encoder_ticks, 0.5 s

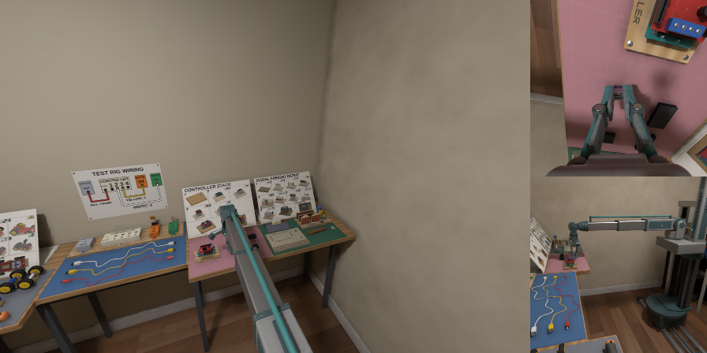R joints 0 89 217 212 0 -88 76, 941 5 838, 0 0 -100, 97 25 0, 13. Torso joints 596. Base. Camera 42 138 1623, 87 -32 -38, -34 -94 0
2044,3057,217,212,2047,1042,2908,13,596,0,0,2048

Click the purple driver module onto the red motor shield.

1997,3089,229,224,2049,1010,2503,6,596,0,0,2048
